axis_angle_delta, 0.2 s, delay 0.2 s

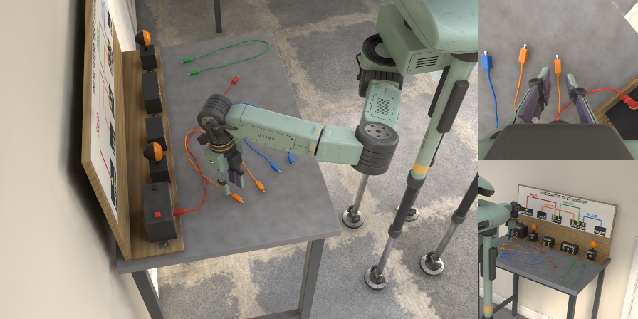R 687 195 895, -8 11 -99, 79 61 0, 28. Base. Camera 763 974 1963, -8 -62 -78, -98 17 -3

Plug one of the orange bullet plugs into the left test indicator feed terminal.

position: -0.3 0.4 -2.5; rotation: 0.00 0.02 1.00 1.7
base: 0.0 0.0 0.0
